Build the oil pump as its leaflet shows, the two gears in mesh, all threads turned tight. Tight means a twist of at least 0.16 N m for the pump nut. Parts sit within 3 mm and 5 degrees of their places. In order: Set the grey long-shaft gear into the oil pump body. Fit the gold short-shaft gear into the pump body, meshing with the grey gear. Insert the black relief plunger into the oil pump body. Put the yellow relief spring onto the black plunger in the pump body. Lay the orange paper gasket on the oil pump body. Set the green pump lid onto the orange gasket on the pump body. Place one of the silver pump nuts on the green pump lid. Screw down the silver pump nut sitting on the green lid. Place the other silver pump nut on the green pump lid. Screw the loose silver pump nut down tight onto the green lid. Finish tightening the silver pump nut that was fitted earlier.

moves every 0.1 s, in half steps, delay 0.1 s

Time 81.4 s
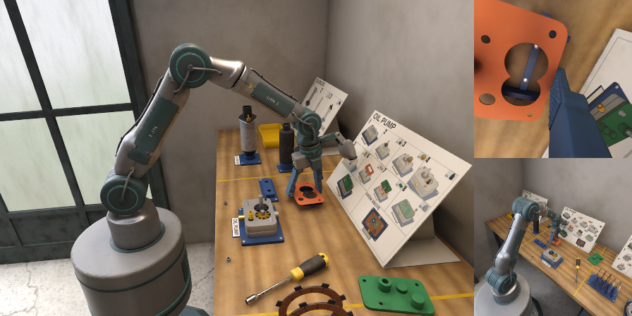C524 R555633468518598502597482513086e461519453

R423428438499506501500
R413426431499506501500
R409432427499506501500
R406442424500506503500
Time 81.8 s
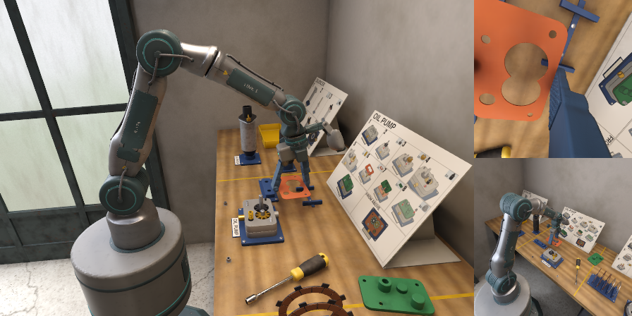C524 R540619455519598501598481510086e441509447

R407456425500506503500
R416476431
R425498441499504501500
R447518459
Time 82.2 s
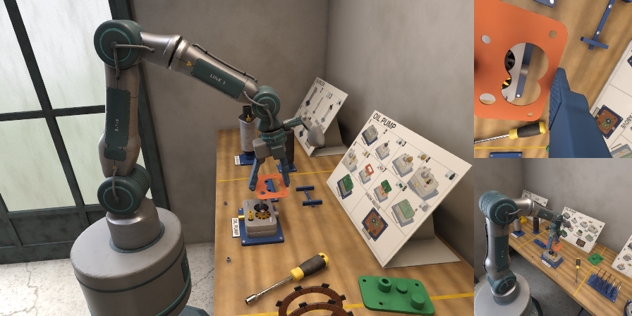C524 R522612441518598501598482507086e424505443

R470532476
R488538490
R496536496
R497520500
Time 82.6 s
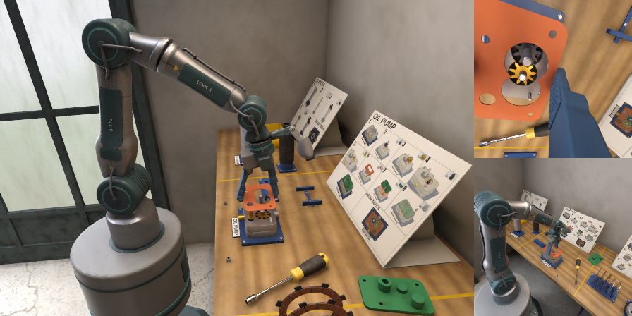C524 R517619437518598501598482506086e425505443

R499506501
hold
hold
R497500500
R497504500
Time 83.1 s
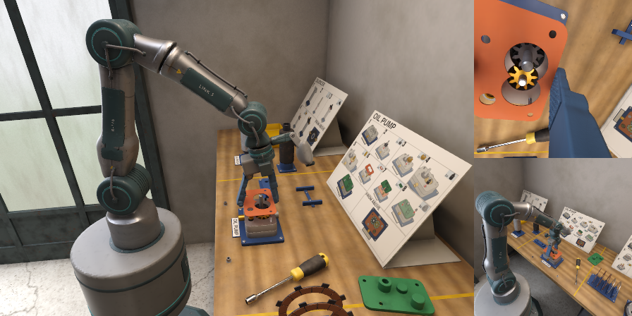C524 R517621437518598501598482506086e425505443

R497508500
R499510501
R499510501
R497510500
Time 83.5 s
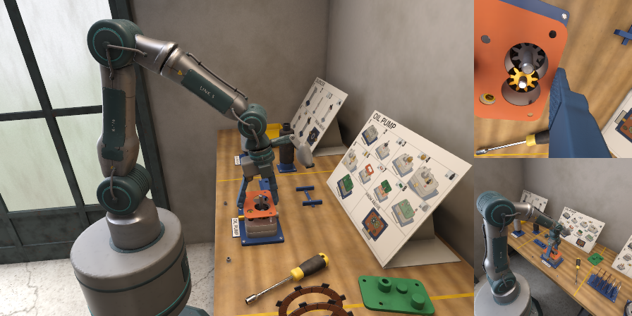C524 R517623437518598501598482506086e427505443

R497510500
R497510500
R499510501
R497510500
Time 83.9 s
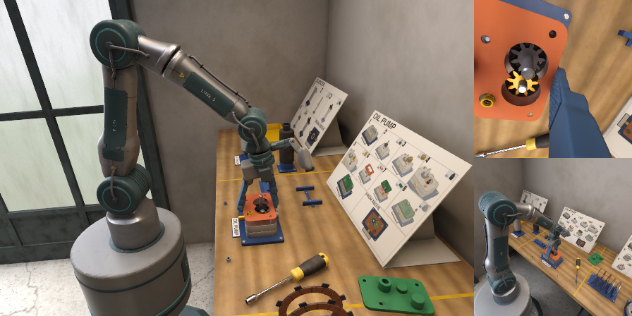C524 R516625437518598501598482506086e428506442

R497510500
R499510499
R499508501
R497506500499500501500
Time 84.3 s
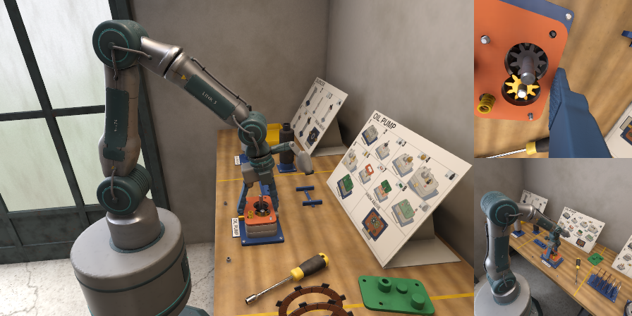C524 R516628437518598501598482506086e430506442

R497504500
R497504500
R497498500
hold
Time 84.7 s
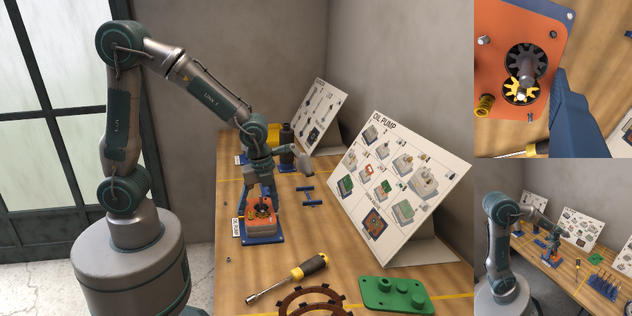C524 R517629437517599500598483506086e431506442

hold
hold
hold
hold
R497498500500500500510
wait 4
R499496501
R500492500
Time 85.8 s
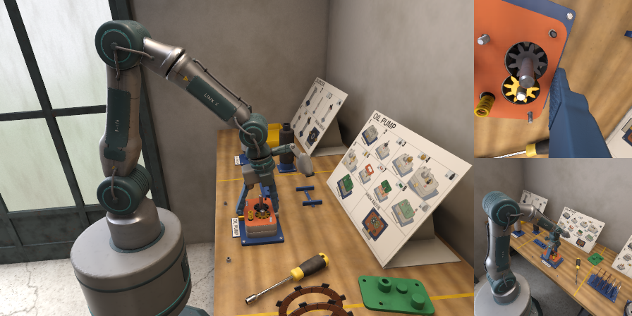C524 R517628437517599500598483506090e430506442

hold
R500494500
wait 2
R499494501
R499478501
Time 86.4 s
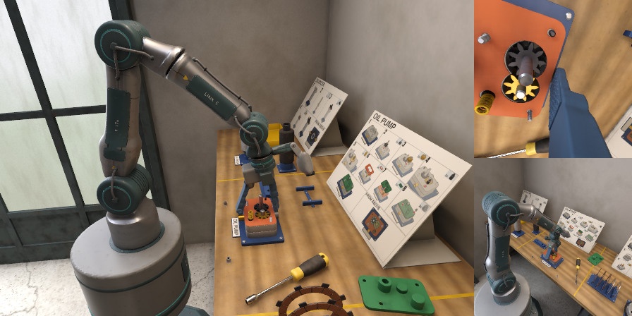C524 R517628437517599500598483506090e430506442

R500460497500498500500
R513450482500488500500
R531454463500476503500
R556464437498458504500
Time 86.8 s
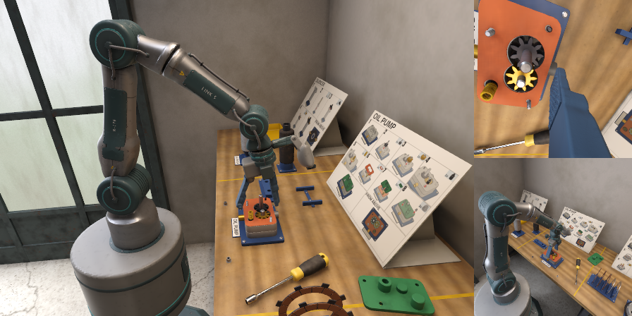C524 R519620434517599501598483511090e429506442

R573478414497440506460
R583490402497426506460
R586500399496418507460
R583508402494412505470
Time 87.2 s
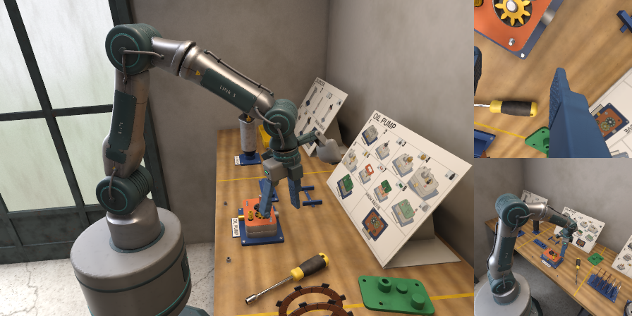C524 R534617417510599506585488551053e447512433

R582514403493410504500
R581518405491412503500
R583522405490412501500
R583526408489418500500
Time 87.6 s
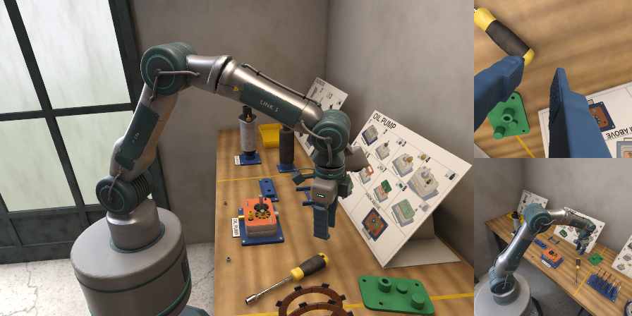C524 R551620397502600506540493592036e467526422

R582530412489426500500
R571530424492442500500
R560528441493456498500
R544524459496472496500
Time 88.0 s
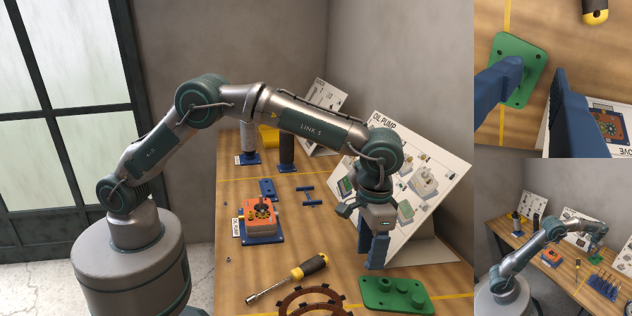C524 R566627380499600502493498600036e482543414

R529518475497484497500
R513508488
R503500497499498499500
R499496501
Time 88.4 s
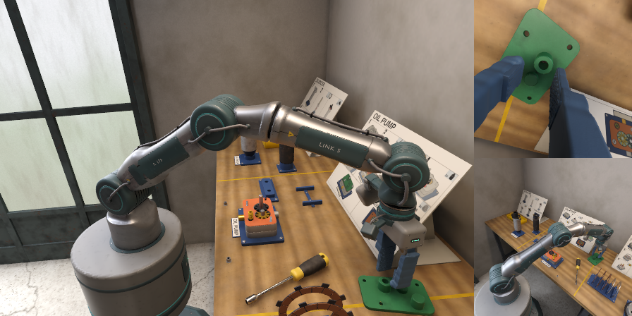C524 R572630375500600501482499598036e485548411

hold
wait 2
R497496503
R497494503
hold
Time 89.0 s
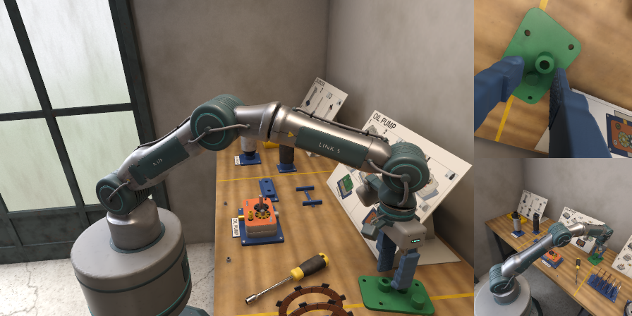C524 R572630375500600500482500598036e485548412

R497496503
hold
hold
R493506501
R489516500
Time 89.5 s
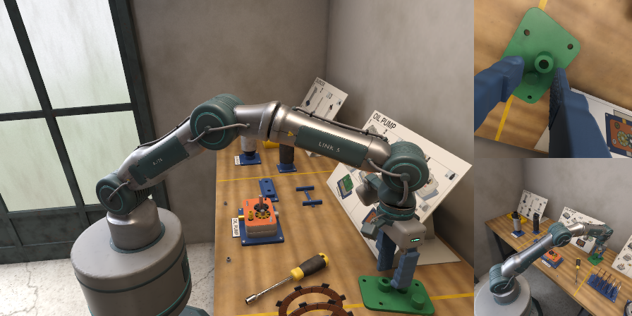C524 R572631375500600500482500598036e485548412

R487526498
R490528498
R490526501
R493520501
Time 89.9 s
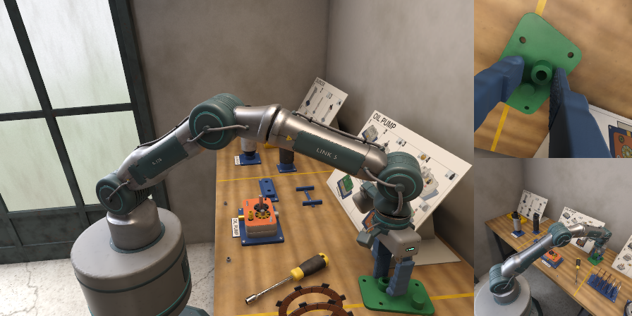C524 R570636375500600500482500598036e485548411

R496510498
R499502496
hold
hold
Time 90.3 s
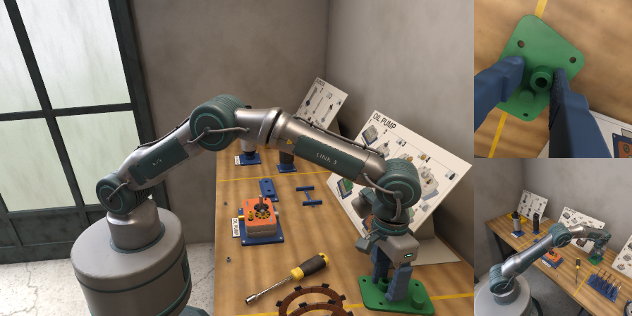C524 R570638374500600500482500598036e485548411

R497496503500500500464
hold
hold
R497496500
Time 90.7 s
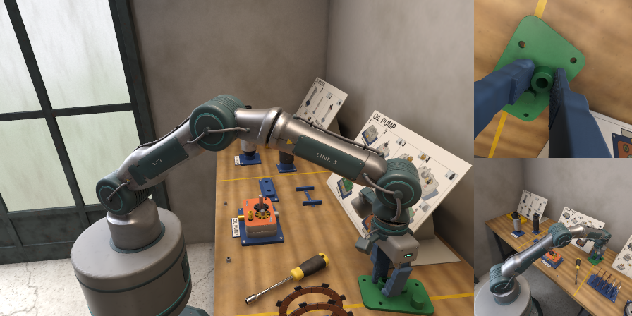C524 R569638374500600501482499598025e485548411

hold
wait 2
R494476505499504499500
R487456512499510499500
R466436534499520499500
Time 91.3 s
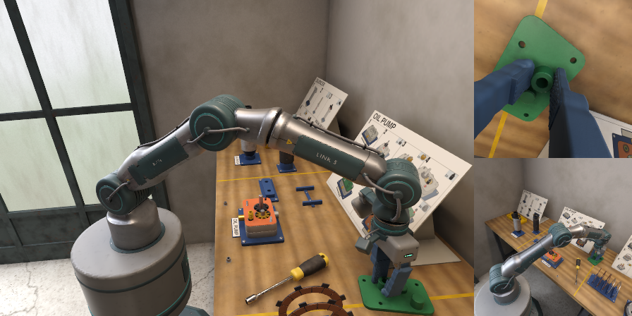C524 R569636375500600500484500599025e483546412

R443432556500532500500
R424434577500544500500
R414444587500552500500
R410454594501558501500
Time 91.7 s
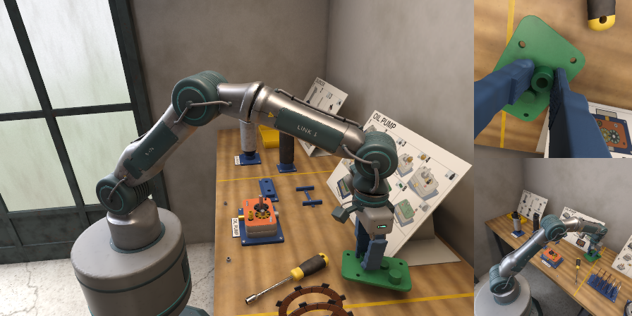C524 R560625384501600500504500600025e474533418

R411458598501562501500
R411460598501566501500
R411462601500568500500
R412464602501566499500
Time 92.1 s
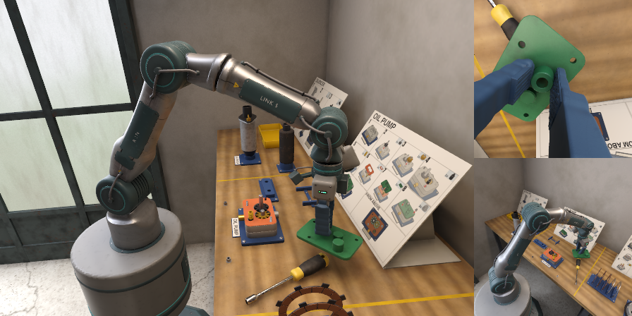C524 R542617403501600499545500589025e457518429

R412468602503564500500
R415472599501558501500
R421476597501550501500
R432484586501538501500
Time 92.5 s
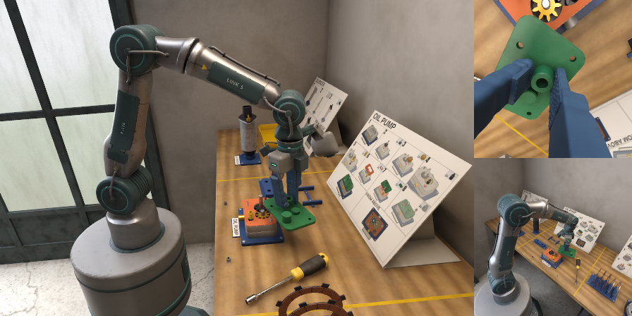C524 R523611426501600499582500557025e434507441

R443492571501528501500
R458504548501518501500
R469508532501512501500
R484506515
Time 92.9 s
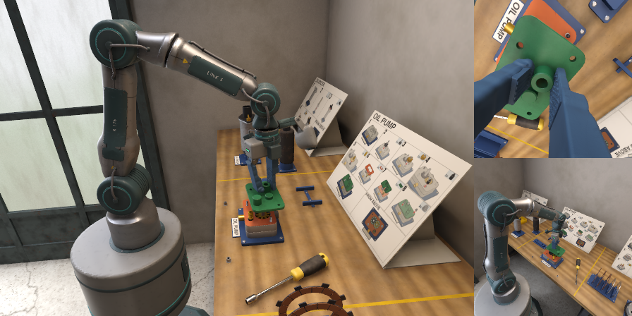C524 R513610438501600499591500542025e427505443

hold
hold
hold
hold
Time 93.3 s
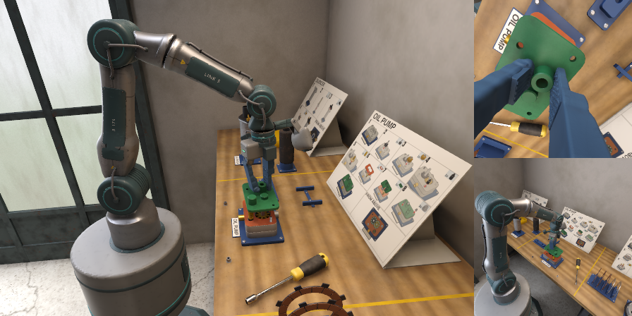C524 R512612440501600499592500540025e426505443

hold
R499496499499500501500
hold
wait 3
R497500503496504498500
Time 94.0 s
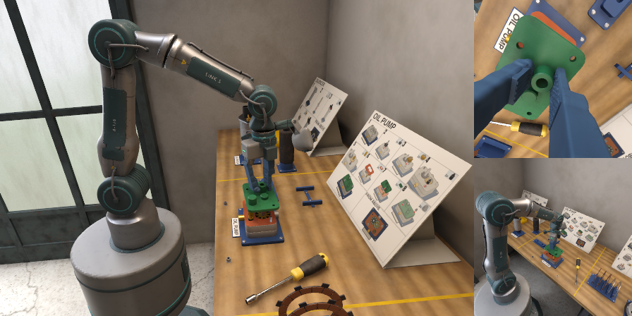C524 R512612439500600499592500540025e426505443

R494502505493506496500
R491502508492508497500
R490502507494506497500
R494506503496504498500
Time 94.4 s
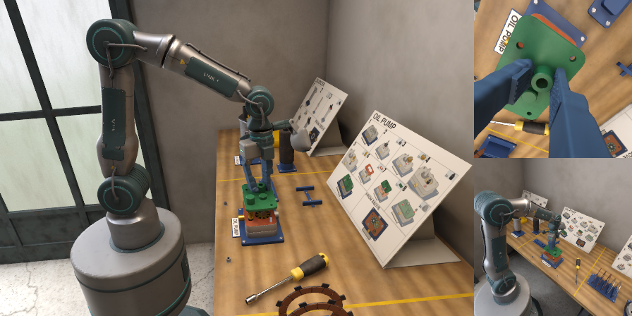C524 R511613440502600494594500535025e425505444

R497508500
R497510500
R497508500
R497508500
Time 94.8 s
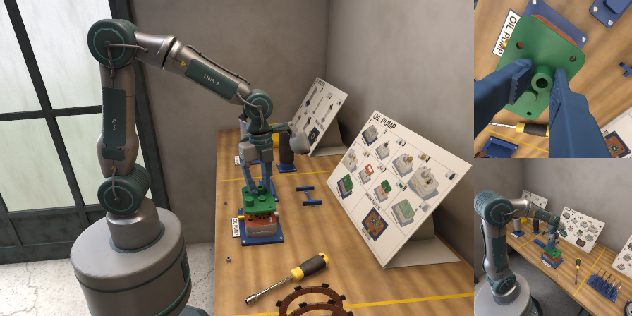C524 R511615440503600494594500535025e425505444

R500508500
R500510500
R497508500
R497508500
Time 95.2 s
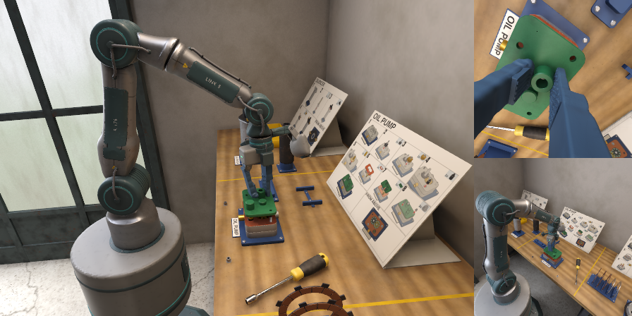C524 R511618440502600494594500535025e427505444

R497508500
R497508500
R497508500
R497508500
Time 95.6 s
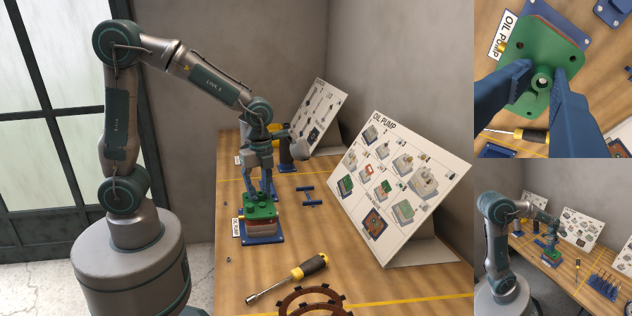C524 R511620440503600494594500535025e428506444

R500508500
R500508500
R497508500
R497506500
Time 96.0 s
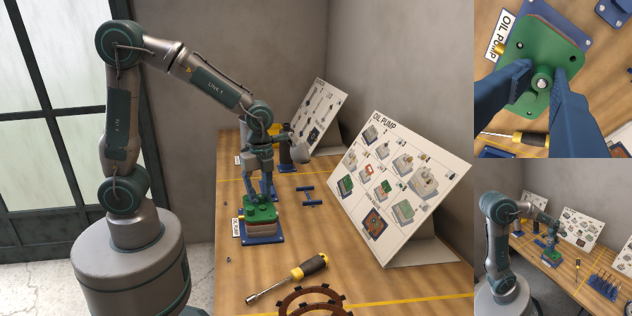C524 R511623440502600494594500535025e429506444

R497502500
R499502501
R497502500
R497502500
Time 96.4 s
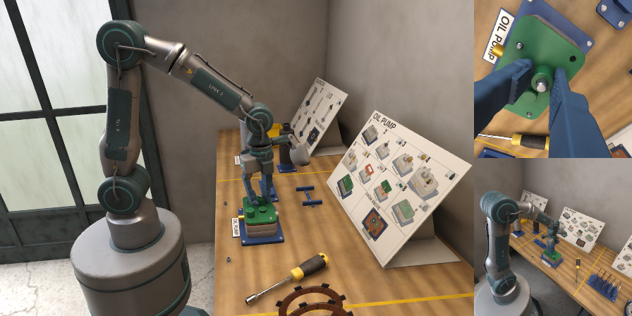C524 R511624440503600494594500535025e430506444

R497502500
R499502501
R499504501
R499496501
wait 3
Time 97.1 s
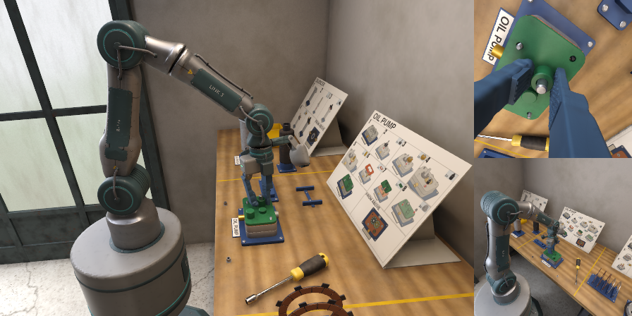C524 R511625440502600494594500534025e430506444

hold
hold
R499496501500500500511
R500498500
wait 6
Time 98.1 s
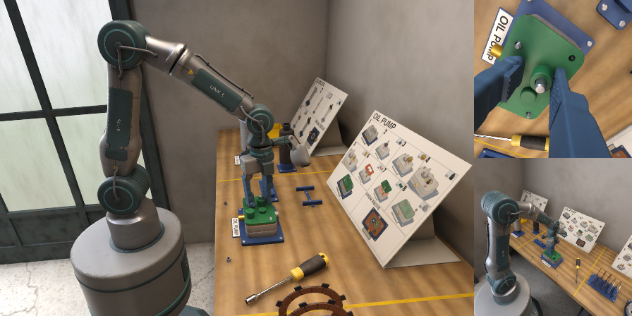C524 R511625440502600494594500534036e431506444

hold
R497496500
R499494501
R499492501
hold
R500496500
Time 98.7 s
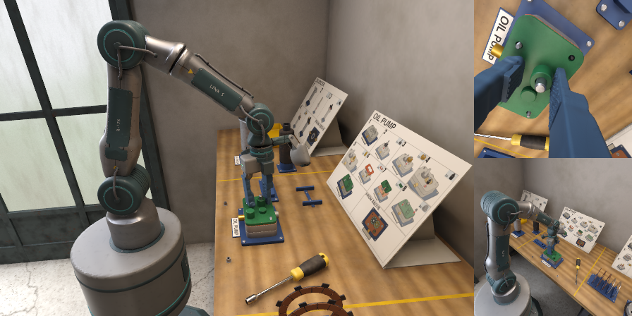C524 R511624441502600494594500534036e430506444

R500498500
hold
R497494500
R497480500
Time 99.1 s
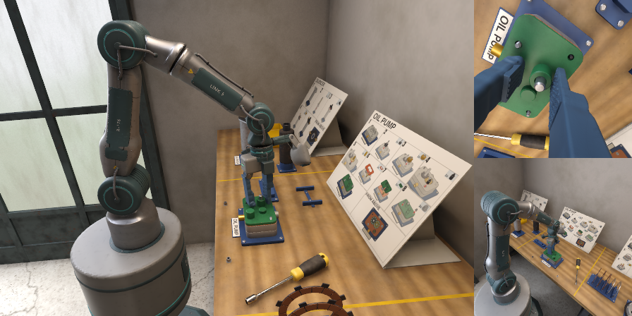C524 R511624441502600494594500534036e430506444

R497464500
R497454500501498499500
R496454496501496499480
R489458483502488496500
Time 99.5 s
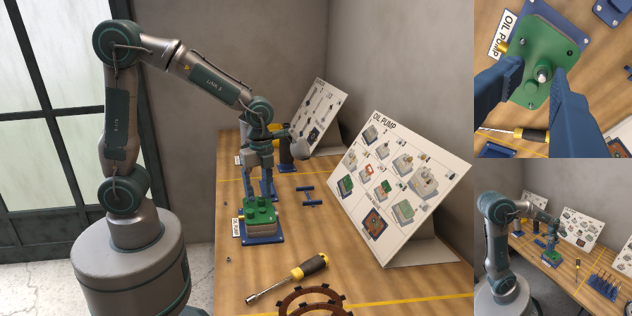C524 R511617440503600494594499535036e426505444

R481464466504478493500
R470478445507464490500
R467492433507456487500
R467506433509450486500
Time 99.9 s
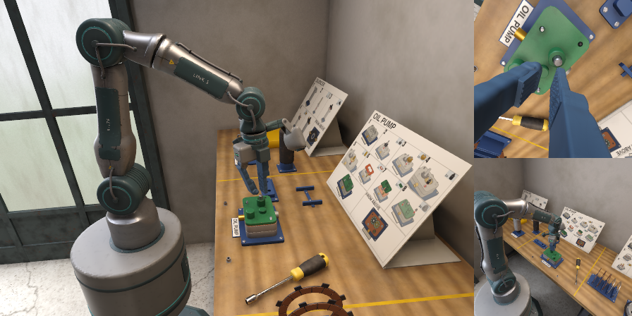C524 R508612434508600498587494548016e418504443

R466514438512448489500
R468520442513448490500
R469524444513448490500
R468530445514446492500
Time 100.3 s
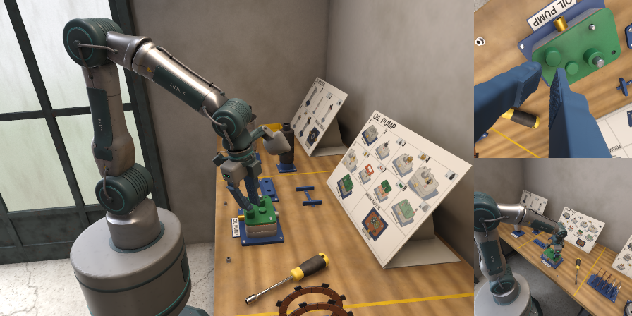C524 R500615420515598513561480577016e414504441

R465534442516442493500
R461542438518438496500
R458544435517438498500
R461544441514448500500
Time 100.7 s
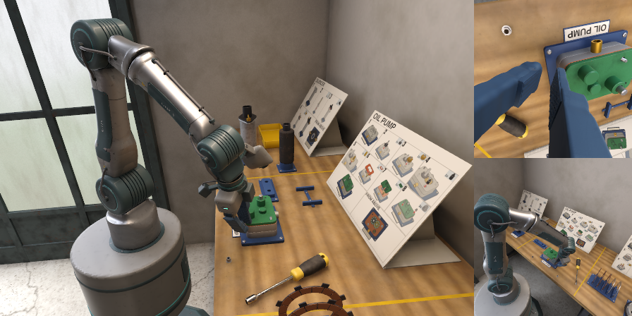C524 R494621410512595529530469590016e422505434

R467540451511460500500
R476530465507474502500
R481520477503484503500
R489508491
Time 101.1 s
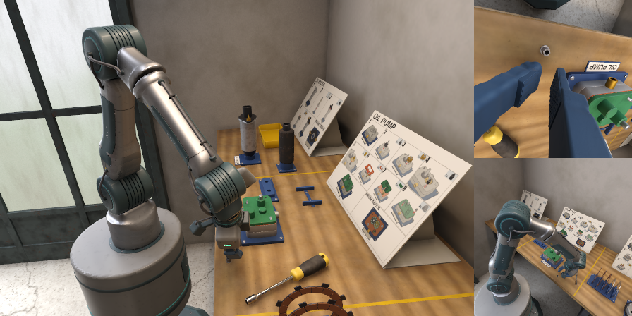C524 R488630399502591541502459591016e433510421

hold
R499498501
hold
hold
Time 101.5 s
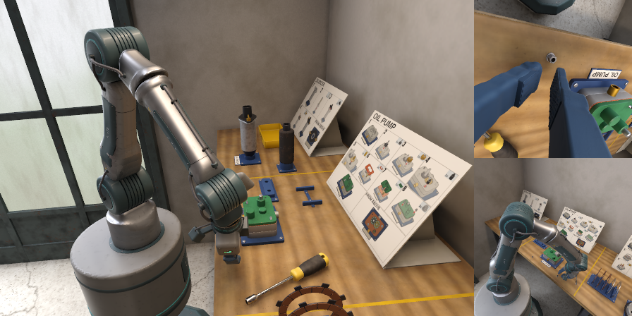C524 R487631398500591541501459591016e433510420

R498500504500490500500
R497506508500476500500
R497514514500462500500
R494520517499452499500
R494518517499452499500
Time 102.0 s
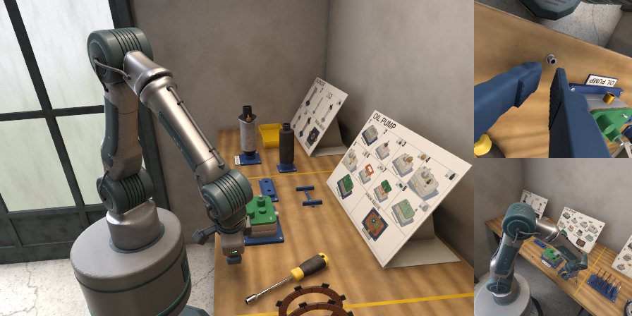C524 R486633400492591540484459590016e437511420

R494512514500462500500
R495506510500478500500
R497502506500490500500
hold
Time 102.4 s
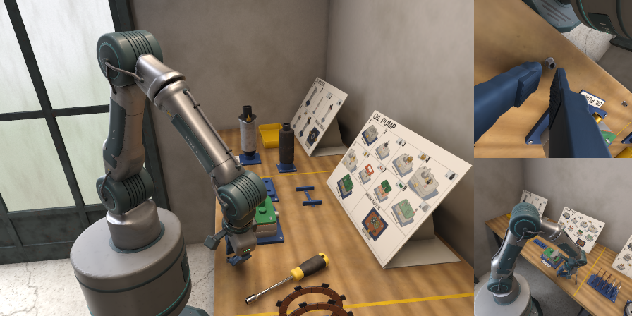C524 R486636402484591537463460584016e440512420

hold
R497498500
R494498500
R489500500
R487502501
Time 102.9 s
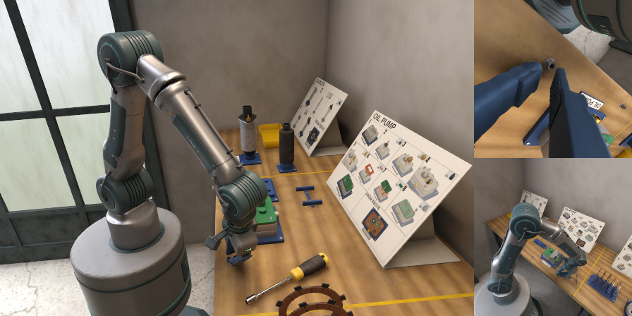C524 R485636402484591537463459583016e440512420

R487504501
R491504503
R494502503
R497502503
